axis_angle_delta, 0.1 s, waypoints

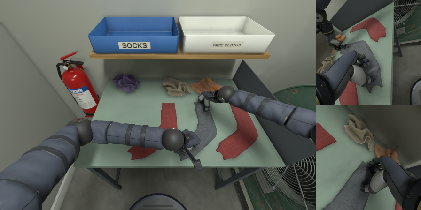R 632 -268 820, 0 0 -100, 99 14 0, 63, tips 15 8 124, 21 85 125, 4 86 125, -12 86 122, -28 88 109. L 366 -141 820, 0 0 -100, -58 82 0, 33, tips 15 -23 124, 21 -70 125, 4 -71 125, -13 -66 121, -27 -67 110. Base. Head 0 49. Camera 128 0 1401, 66 0 -75, 0 -100 0

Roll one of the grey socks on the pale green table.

right position: 0.0 0.0 0.0; rotation: 0.34 0.13 0.93 0.7; gripper: 6.3; thumb: 0.0 -0.1 0.0; index: 0.0 0.1 0.0; middle: 0.0 0.0 0.0; ring: 0.0 0.1 0.0; little: 0.0 0.0 0.0
left position: 0.0 0.0 0.0; rotation: 0.11 -0.04 0.99 0.4; gripper: 3.3; thumb: 0.0 -0.1 0.0; index: 0.0 -0.1 0.0; middle: 0.0 0.0 0.0; ring: 0.0 0.0 0.0; little: 0.0 0.0 0.0
base: 0.0 0.0 0.0
head: 0.1 -0.2
